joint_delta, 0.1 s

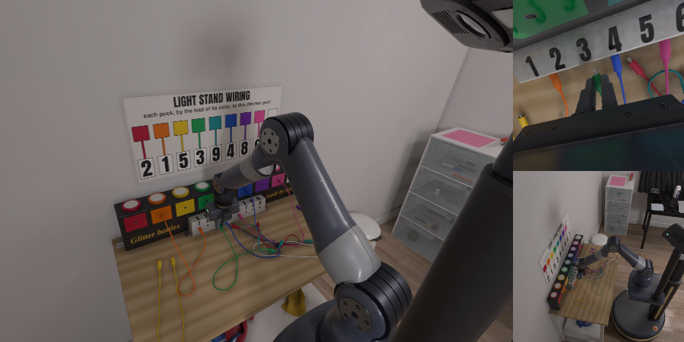R joints -7 53 76 -2 38 8, 619 67 44, 22 1 -98, 1 -100 -1, 11. Torso joints 445. Base. Camera -84 386 712, 73 -49 -49, -53 -85 5

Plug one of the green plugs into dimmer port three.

R500507498499494499489 B500500500
